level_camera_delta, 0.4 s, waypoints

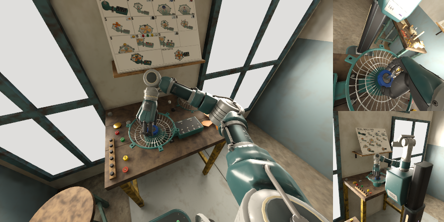R -73 402 336, -1 100 0, -27 0 -96, 45, tips 15 17 124, 24 77 125, 5 76 125, -10 40 62, -21 40 56. Base. Head -21 43. Camera 498, -1 66 75, 100 2 0

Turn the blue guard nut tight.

R500500500500535499485t500516497i499492499m500492498r500501496l500500497 B500499500
